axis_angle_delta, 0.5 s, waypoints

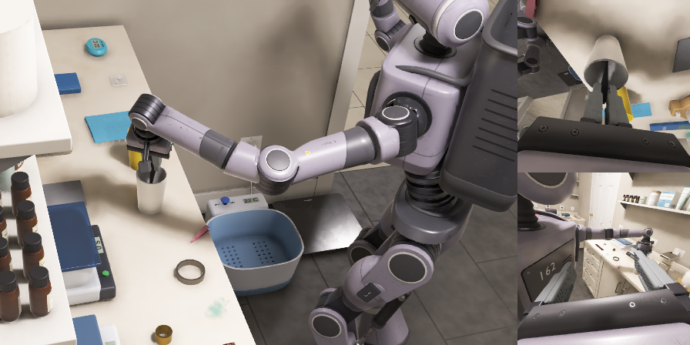R 303 -112 391, -19 98 -7, 92 20 33, 94. L 531 460 128, 10 -36 -93, 97 25 1, 11. Camera -231 1797 1374, 27 -73 -63, -89 -44 12

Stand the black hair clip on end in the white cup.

left position: -0.1 0.3 -4.0; rotation: -0.96 -0.28 -0.02 3.3; gripper: 0.8
